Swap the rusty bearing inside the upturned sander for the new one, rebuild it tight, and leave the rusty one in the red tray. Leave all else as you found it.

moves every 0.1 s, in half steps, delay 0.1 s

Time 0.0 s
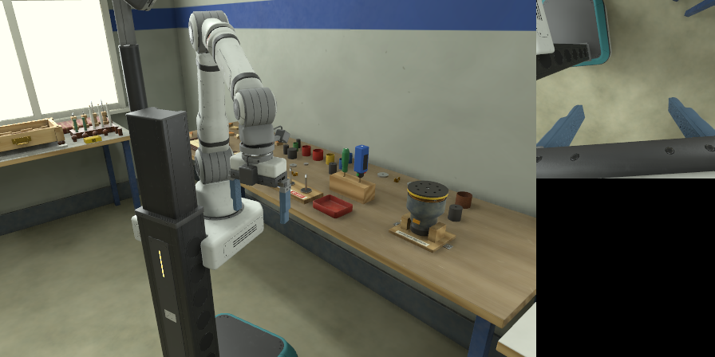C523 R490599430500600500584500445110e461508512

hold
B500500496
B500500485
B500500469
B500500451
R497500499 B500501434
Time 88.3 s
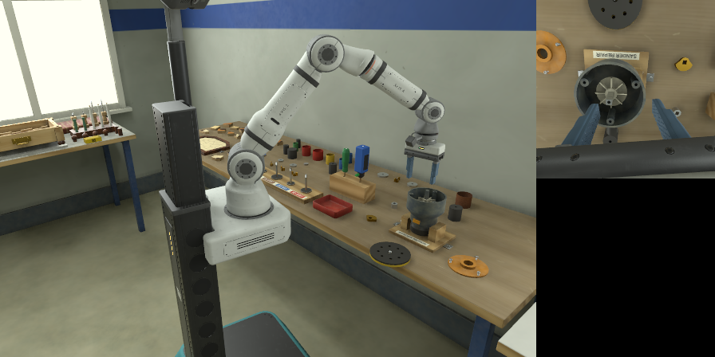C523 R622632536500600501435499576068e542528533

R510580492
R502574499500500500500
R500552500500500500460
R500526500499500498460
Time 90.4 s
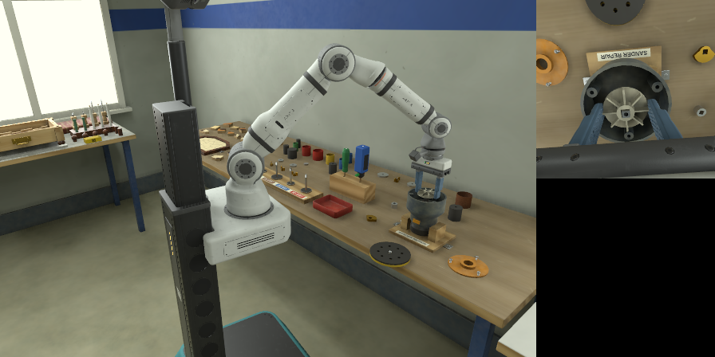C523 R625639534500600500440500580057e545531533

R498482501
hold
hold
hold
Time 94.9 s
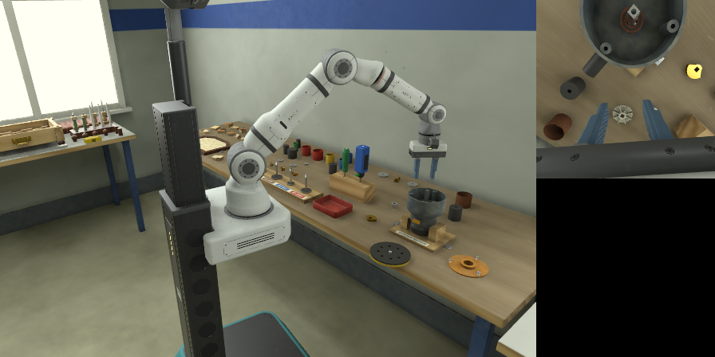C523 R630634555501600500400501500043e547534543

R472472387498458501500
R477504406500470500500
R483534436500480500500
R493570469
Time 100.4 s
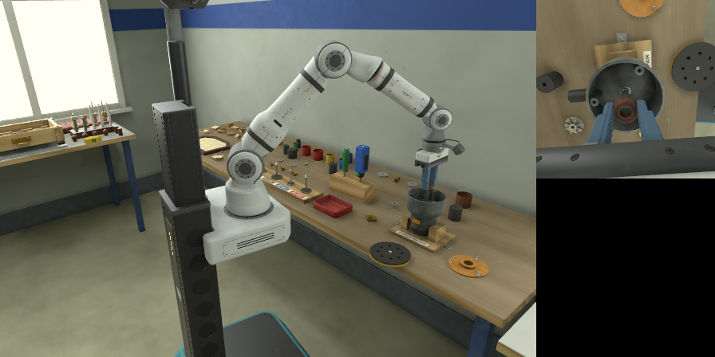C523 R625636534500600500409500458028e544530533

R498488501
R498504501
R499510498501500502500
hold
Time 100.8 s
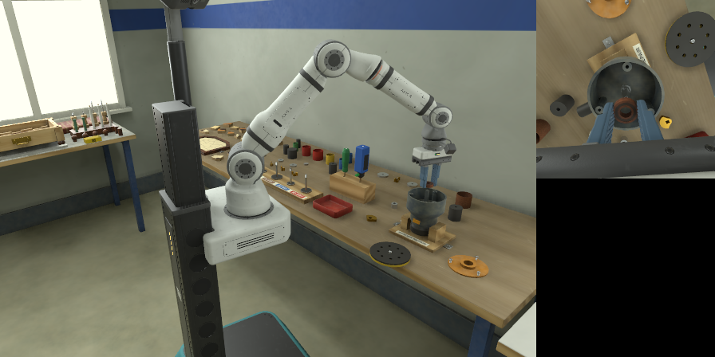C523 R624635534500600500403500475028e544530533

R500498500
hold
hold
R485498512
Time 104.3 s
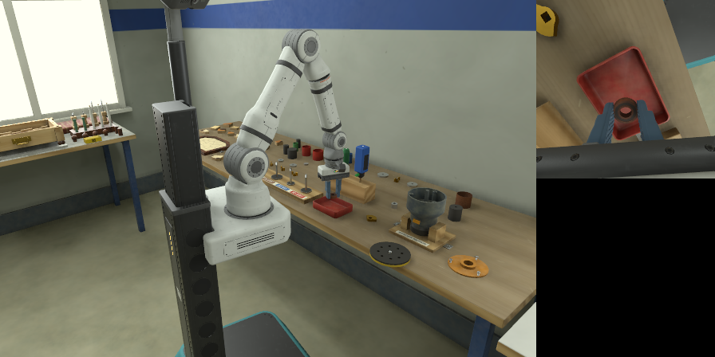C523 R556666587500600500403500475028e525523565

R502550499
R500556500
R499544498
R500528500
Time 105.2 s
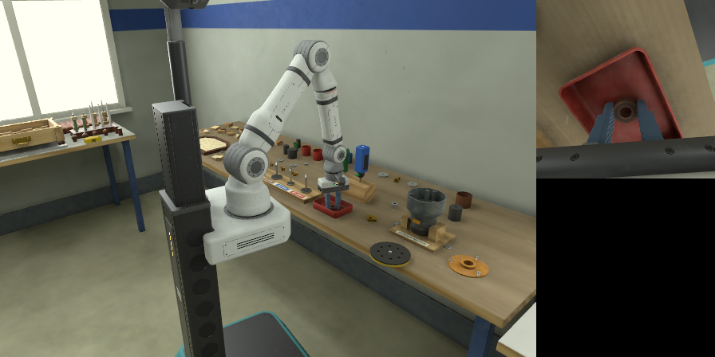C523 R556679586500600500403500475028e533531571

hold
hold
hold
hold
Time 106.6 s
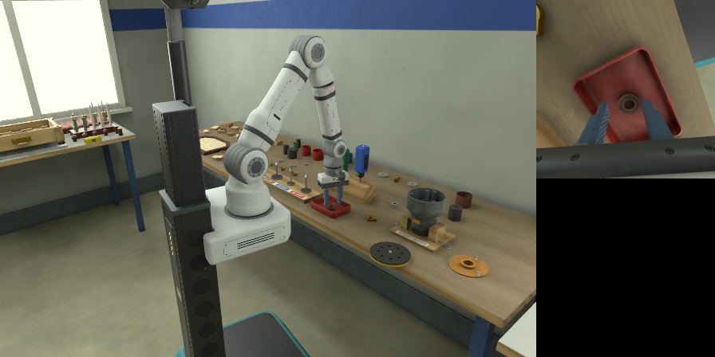C523 R556669587500600500403500474043e526524566

R489378523500478500500
R479378542500464500500
R470388564500448500500
R464398577500434500500
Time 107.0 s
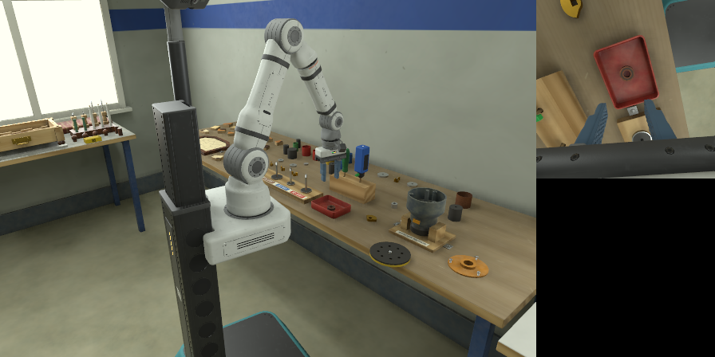C523 R552643595501600501413501451047e506512557

R460404584501426502500
R459406587499426503500
R459412587500426500500
R461416586500426500500
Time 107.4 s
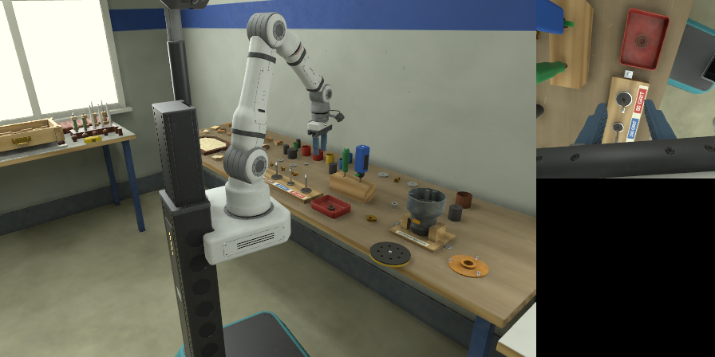C523 R544623613500600500451500413047e496509555

R460422584501426502500
R461428586501426502500
R461436586500426500500
R460440584500426500500
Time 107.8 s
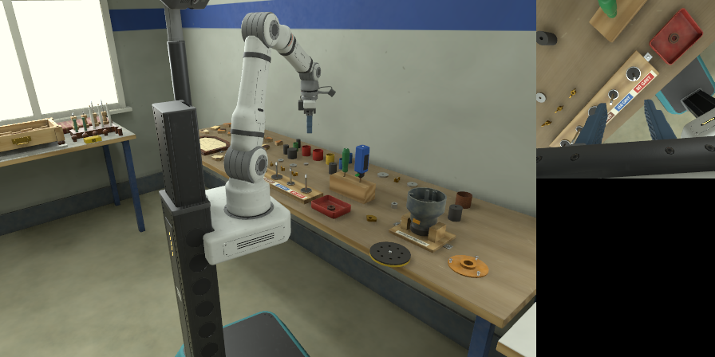C523 R536607632500600500505500400047e493510558

R460442584500426500500
R460444584501426502500
R460450584501426502500
R463454586502426499500
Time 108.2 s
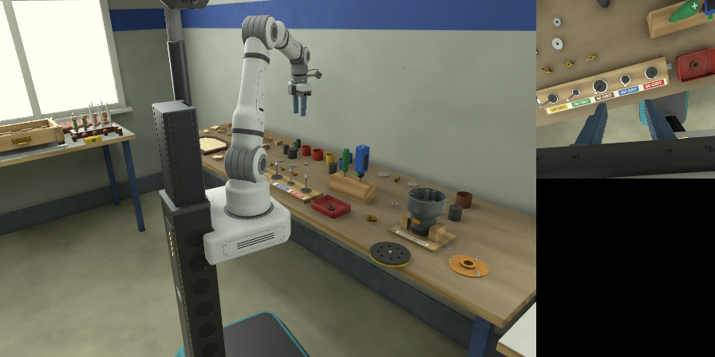C523 R527595650500600500557500418047e492513567

R461456582502428499500
R464460577500432500500
R472470559500448500500
R483480540500464500500
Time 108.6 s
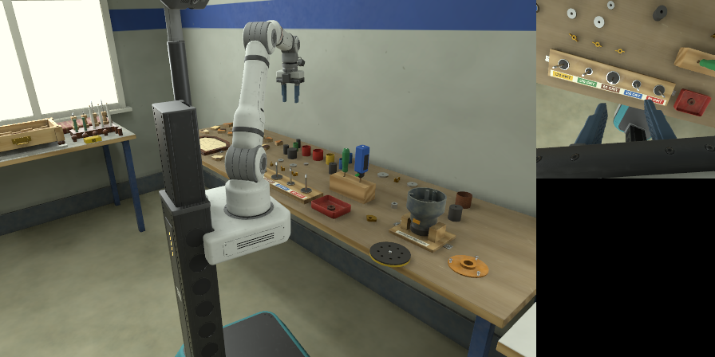C523 R520587667500600500589500454047e492517578

R492488518500482500500
R498496505
hold
hold
hold
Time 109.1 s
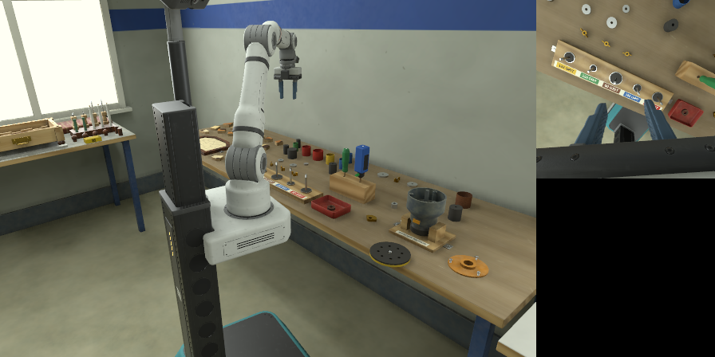C523 R519586669500600500592500461047e492518580

R500500500 B500500504
B500500512
B500500524
B500500537
R496500501 B501501548
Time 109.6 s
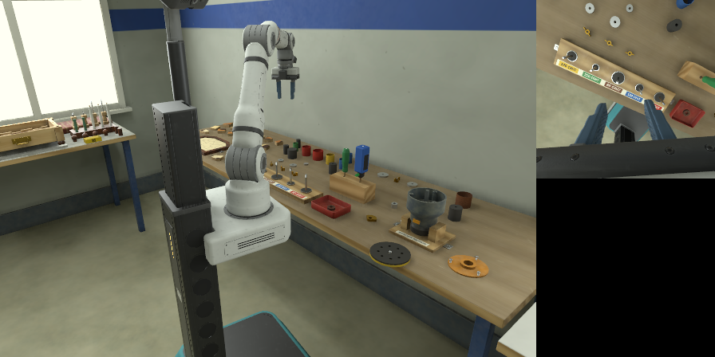C523 R513586671500600500593500464047e490518581

B501501559
B501501570
B501502581
R496500499 B502503589
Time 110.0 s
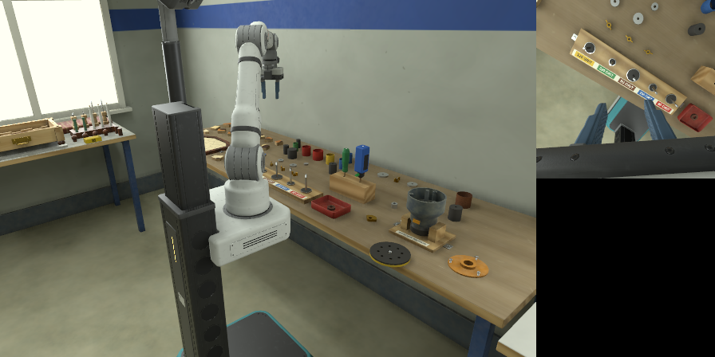C523 R493586675500600500597500477047e482518583

R499502503500498500500 B502504595
B502505601
R497498499 B502507605
R498500501 B502508606
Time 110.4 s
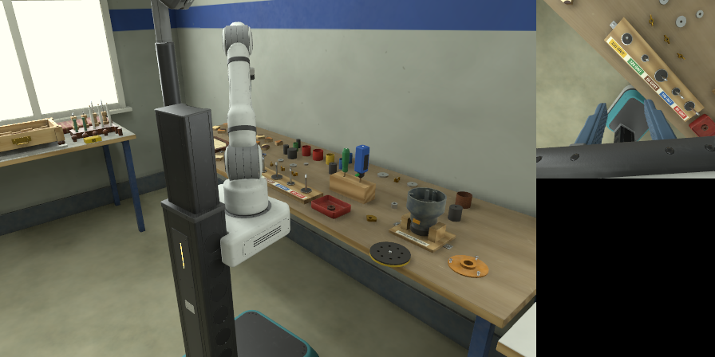C523 R460586678500600500600500500047e470519585

B501508609
B502511608
B502514605
B501513602
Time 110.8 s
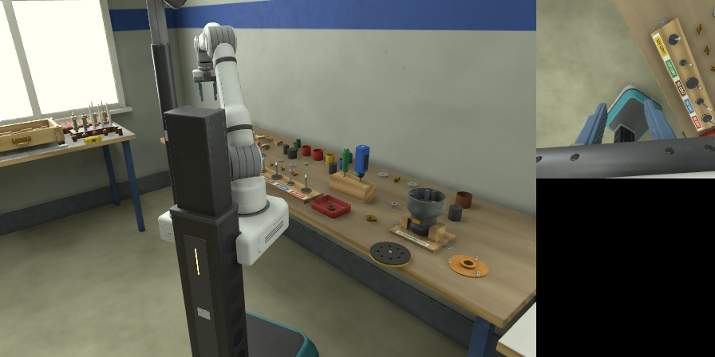C523 R423586671501600500597500525047e456518584

B501514602
B505518594
B505518587
B502515579
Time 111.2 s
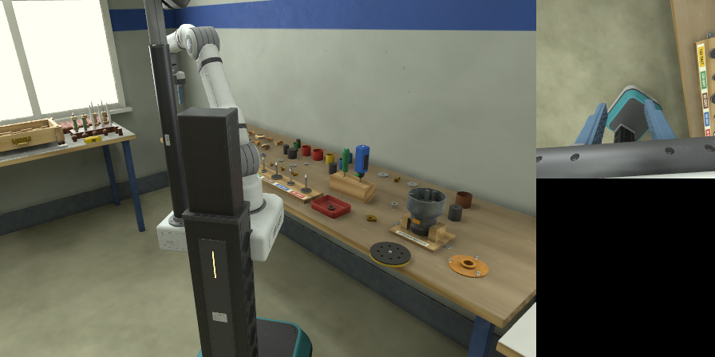C523 R389587657501600499588500548047e443519579

B504518573
R497502503 B506521560
B504518547
R510494499 B503518540
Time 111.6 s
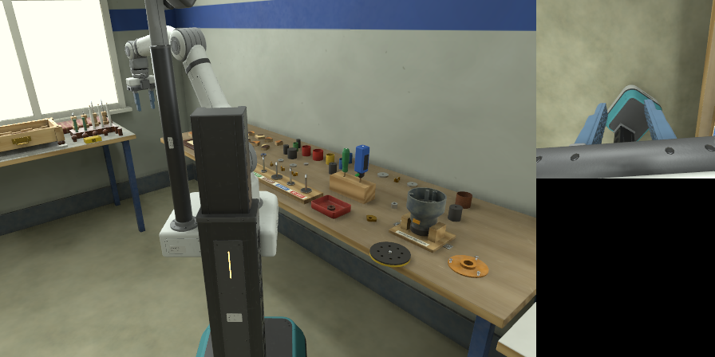C523 R368587641501600500578500563047e434519575

B504520530
B502520520
R503500503 B501519510
R506494498501502502500
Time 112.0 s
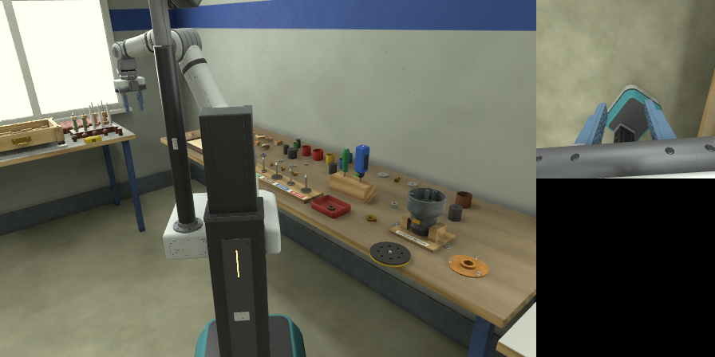C523 R361586635500600500573500568047e431519574

hold
R501502502
hold
hold
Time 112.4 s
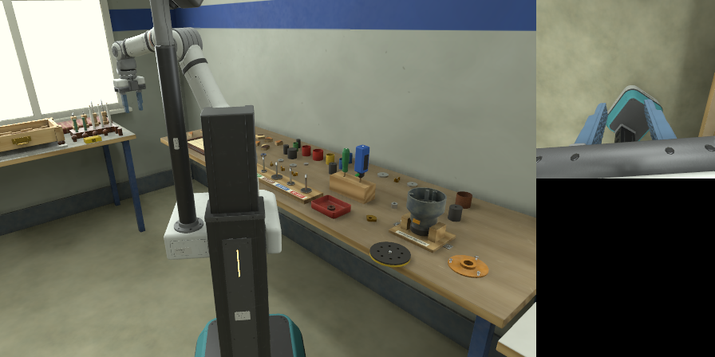C523 R361586635500600500574500568047e431518574

hold
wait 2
R500500500
hold
B502500500
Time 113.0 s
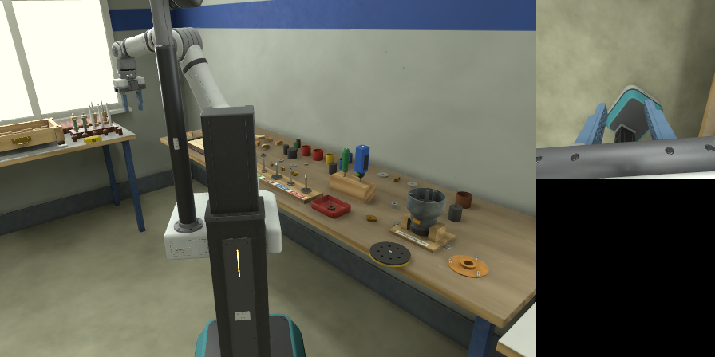C523 R361586635500600500574500568047e431518574

B508500500
B516500500
B525500500
B534500496
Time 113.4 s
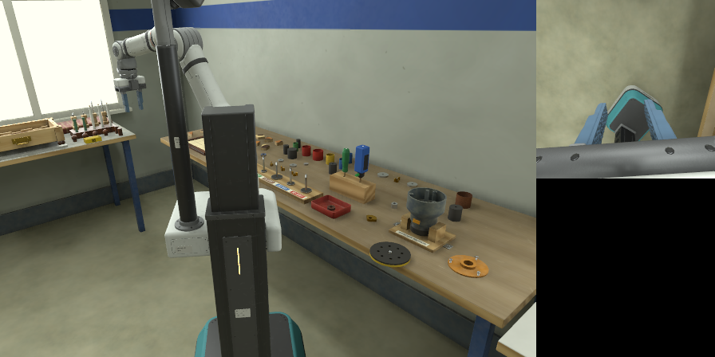C523 R360586639500600500573500568047e430518581

B540499494
B544499493
B545499493
B545498493
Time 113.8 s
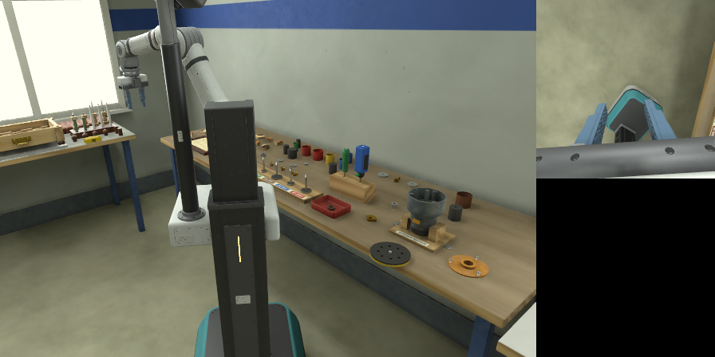C523 R358586657500600500573500568047e429518599

B542498493
B537498493
B530498493
B521498493
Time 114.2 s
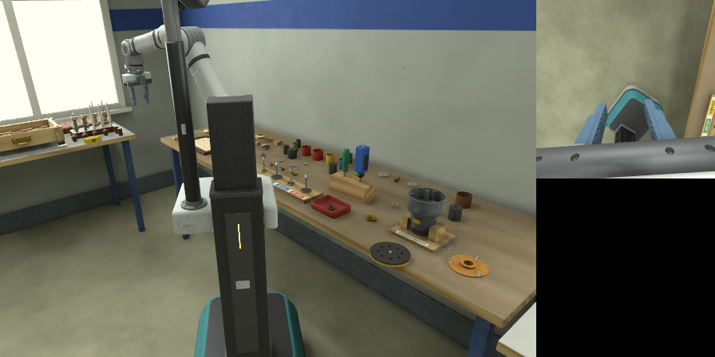C523 R357586674500600500573500568047e428518615

B511498493
hold
hold
hold
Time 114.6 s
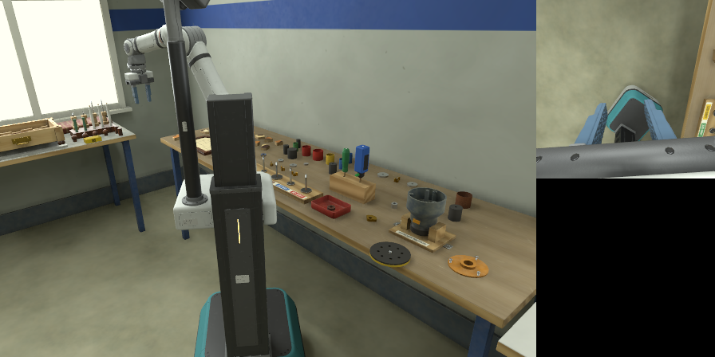C523 R357586679500600500573500568047e428518618

hold
hold
hold
R519500510500504500500 B500500500
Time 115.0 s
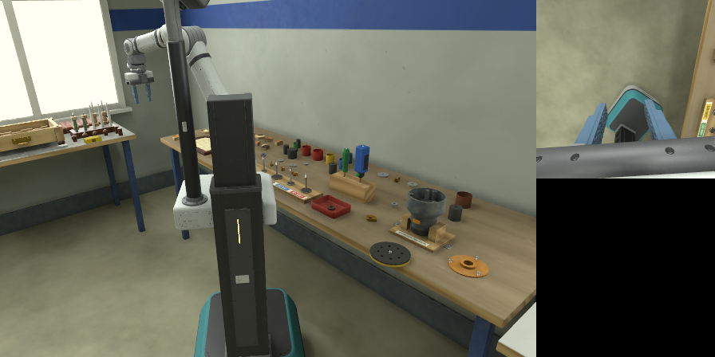C523 R357586679500600500573500568047e428518618

R541502526500508500500
R572504542500512500500
R593504554500516500500
R607506562500518500500
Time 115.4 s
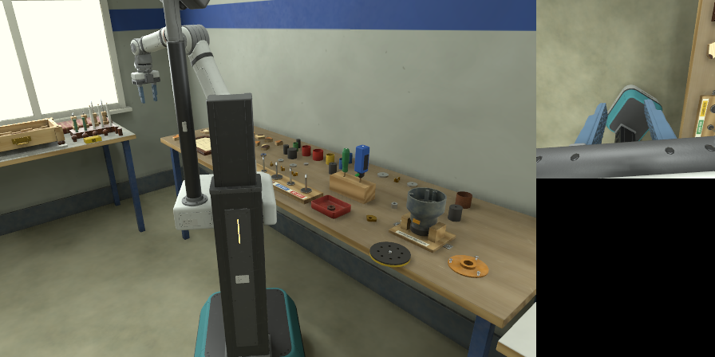C523 R369587685500600500578500563047e435516619

R613506566500520500500
R613506568500520500500
R613508568502520499500
R613514566501520497500
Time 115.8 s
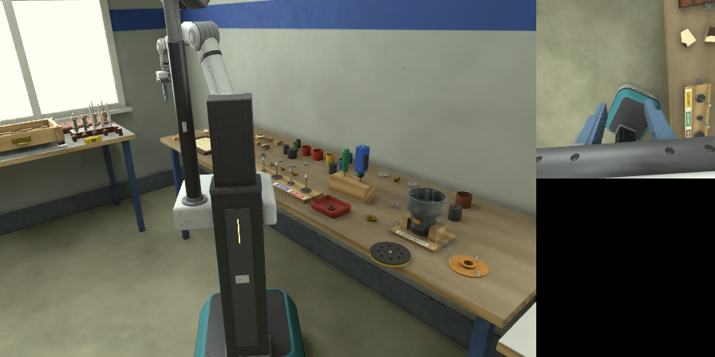C523 R393588699499600500586501551047e444515622

R612520564499522498500
R608534564500526500500
R605548562502528499500
R600560560501530497500
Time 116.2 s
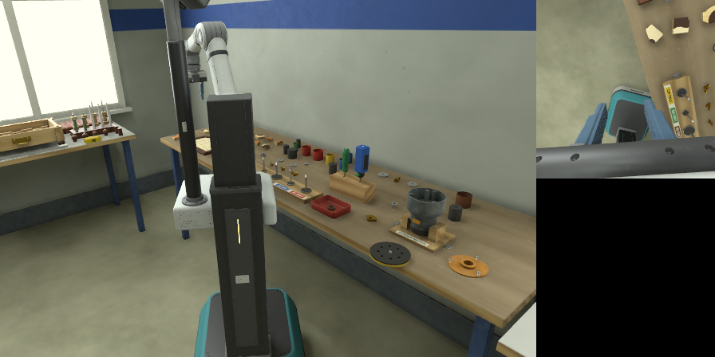C523 R417594713499600500594501534047e450516628

R595570557501532497500
R590578555500534500500
R587582552500534500500
R587584552502534499500
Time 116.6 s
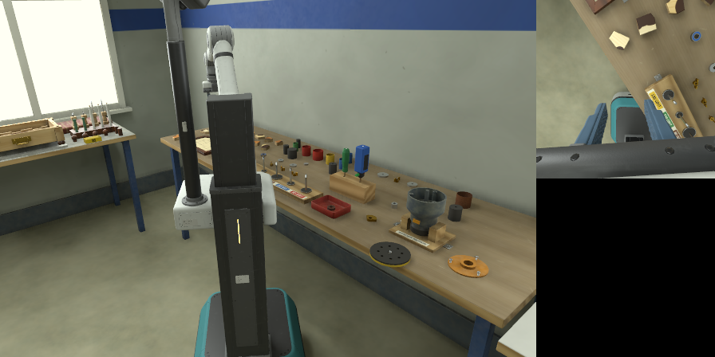C523 R437610725499600500599501511047e456522640

R587584552502534499500
R588582551500534500500
R588584551500534500500
R587584552501532497500
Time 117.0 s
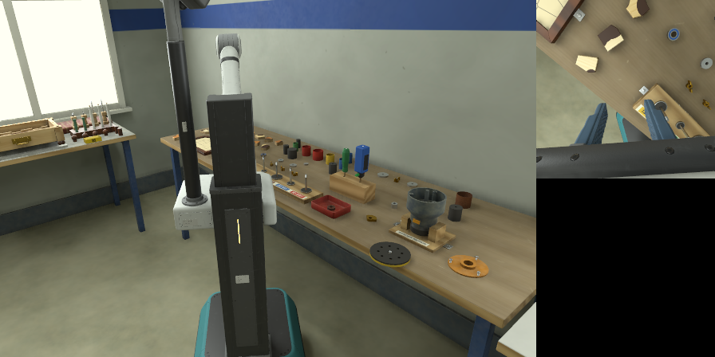C523 R456628736499600499599501485047e463531653

R587582552501532497500
R587582552502534499500
R587584552502534499500
R581582550500532500500
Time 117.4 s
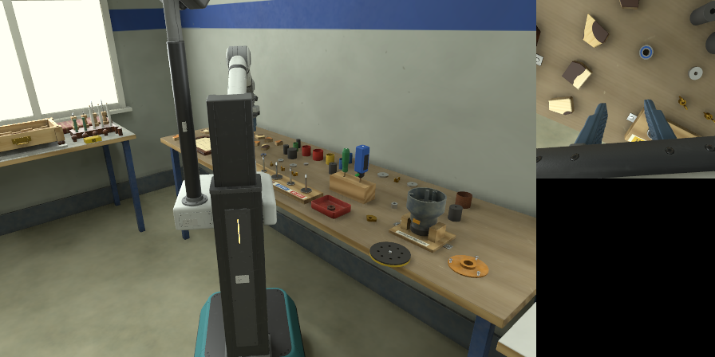C523 R475646746500600500592500461047e471546666

R572578542500528500500
R546566528502518499500
R519552512502508499500
R503526503
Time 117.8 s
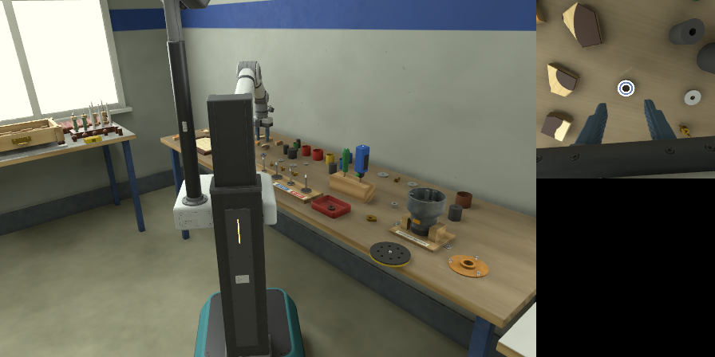C523 R488662754500600500584500446047e477559673

R500508500
hold
hold
hold
